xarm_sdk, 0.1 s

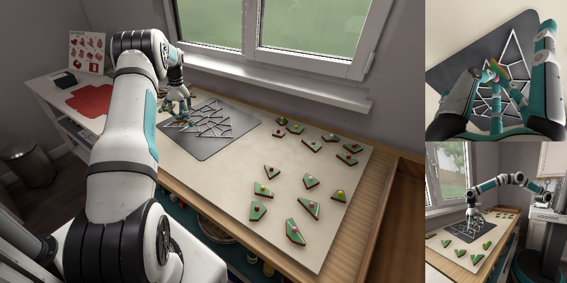R 564 470 85, -8 -1 -100, 100 0 -8, 10, tips 0 -14 146, 102 -33 139, 7 10 146, -7 10 146, -102 -33 138. Base. Camera 44 -211 613, 56 53 -63, 64 -76 -7
arm.set_servo_cartesian([564.3, 470.2, 85.3, -175.4, 0.5, 89.9])
arm.set_gripper_position(56)
arm.move_thumb(0.0, -14.4, 146.2)
arm.move_index(101.6, -33.0, 138.7)
arm.move_middle(7.5, 10.3, 145.9)
arm.move_ring(-6.6, 10.5, 146.0)
arm.move_little(-102.1, -33.0, 137.9)
base.move(0.0, 0.0, 0.0)

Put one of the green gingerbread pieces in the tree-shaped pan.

arm.set_servo_cartesian([558.1, 504.9, 76.7, -175.7, 0.0, 82.4])
arm.set_gripper_position(0)
arm.move_thumb(0.0, -11.8, 145.4)
arm.move_index(105.9, -34.5, 134.7)
arm.move_middle(5.4, 9.1, 144.8)
arm.move_ring(-4.2, 8.2, 144.2)
arm.move_little(-101.9, -32.9, 138.0)
base.move(-0.1, 0.2, 0.0)
